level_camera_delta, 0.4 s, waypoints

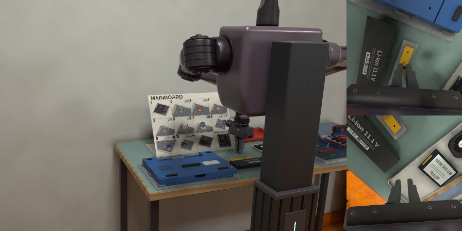R 493 492 1503, 0 100 0, 24 0 97, 14. L 312 527 1499, 0 100 0, -59 0 81, 7. Base. Camera 570, 1 24 97, 100 -2 0

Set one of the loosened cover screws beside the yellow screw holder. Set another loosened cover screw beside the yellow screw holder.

R501501500 L501515500500500500493 B500500500
